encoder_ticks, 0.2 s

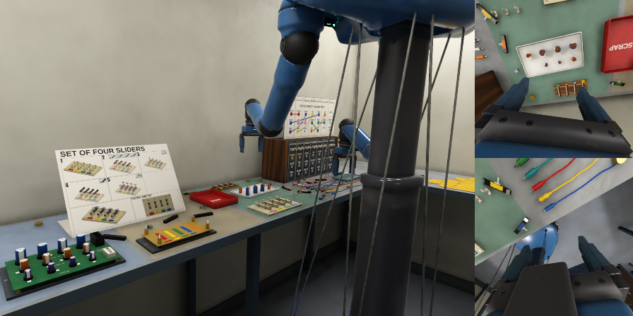R joints 13 -8 123 0 -115 -13, 366 -282 130, 0 0 -100, 0 -100 0, 94. L joints -12 39 73 0 -112 12, 632 94 216, 0 0 -100, 0 100 0, 94. Torso joints 802. Base. Camera -726 776 408, 90 -40 -15, -40 -91 2
2195,1961,3448,2047,738,1900,94,1906,2490,2880,2048,774,2190,94,802,0,0,2048

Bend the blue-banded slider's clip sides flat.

2192,1958,3453,2046,737,1902,94,1907,2485,2890,2049,770,2189,94,802,13,-4,2037
